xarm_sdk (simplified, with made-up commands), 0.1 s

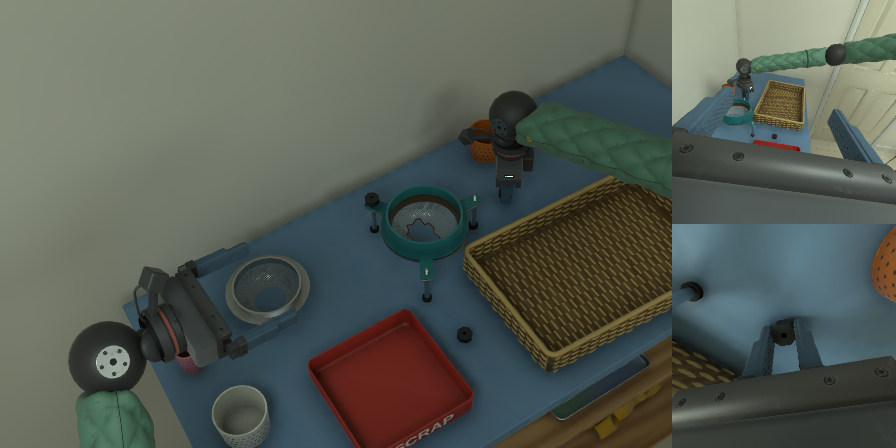R 980 -388 18, 0 0 -100, 81 -59 0, 24. L 726 193 439, 10 -99 -13, -99 -9 -8, 110. Camera 108 327 1288, 59 -23 -77, -47 -88 -9
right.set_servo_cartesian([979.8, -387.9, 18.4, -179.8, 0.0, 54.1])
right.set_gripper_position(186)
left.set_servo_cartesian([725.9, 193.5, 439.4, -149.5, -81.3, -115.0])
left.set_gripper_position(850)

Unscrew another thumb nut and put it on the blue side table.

right.set_servo_cartesian([979.1, -388.3, 15.6, -180.0, -0.1, 54.2])
right.set_gripper_position(341)
left.set_servo_cartesian([725.9, 193.6, 439.3, -149.2, -81.3, -115.4])
